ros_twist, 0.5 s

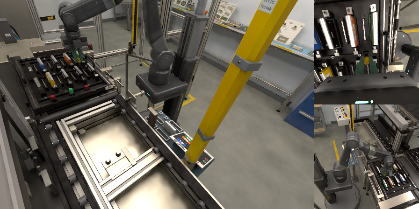R 512 -152 242, 0 0 -100, -99 -11 0, 14. Base. Camera 652 712 686, -49 -56 -67, -82 56 13

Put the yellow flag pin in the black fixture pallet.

twist: {linear: {x: 0.000, y: 0.000, z: -0.040}, angular: {x: 0.00, y: 0.00, z: 0.00}}
gripper: {position: 0.000}
cmd_vel: {linear: {x: 0.000, y: 0.000}, angular: {z: 0.000}}
